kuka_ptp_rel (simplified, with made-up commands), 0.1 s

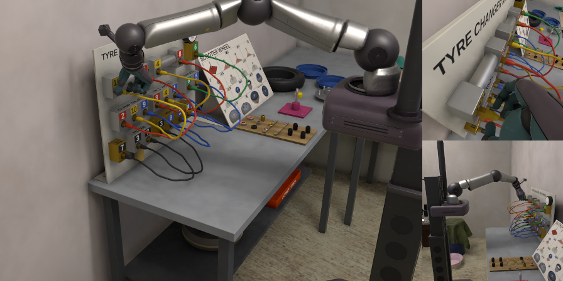R joints -16 74 57 43 92 -91 -26, 700 292 1107, 42 17 -89, 2 -98 -18, 11, tips 17 28 106, 17 66 107, 7 43 74, -10 41 66, -21 39 60. Torso joints 848. Base. Camera -173 1310 1616, 44 -78 -45, -87 -50 1

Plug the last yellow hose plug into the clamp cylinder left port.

PTP_REL {A1 1.84, A2 -2.37, A3 0.70, A4 6.26, A5 0.28, A6 0.42, A7 4.16}
GRIP(11.7)
